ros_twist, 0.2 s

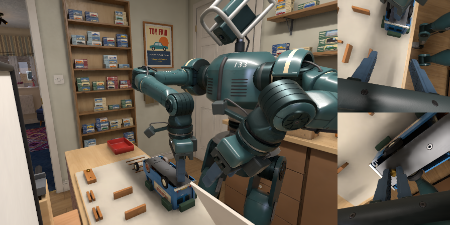R 430 68 97, 0 0 -100, -53 -85 1, 12. L 447 212 166, -6 -57 -82, -99 13 -1, 60. Base. Camera 773 432 390, -63 -75 -21, -76 64 -2

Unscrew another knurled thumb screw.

right_twist: {linear: {x: 0.000, y: 0.000, z: 0.000}, angular: {x: 0.02, y: 0.04, z: 2.09}}
right_gripper: {position: 0.000}
left_twist: {linear: {x: 0.000, y: 0.000, z: 0.000}, angular: {x: 0.00, y: 0.00, z: 0.00}}
left_gripper: {position: 0.060}
cmd_vel: {linear: {x: 0.000, y: 0.000}, angular: {z: 0.00}}
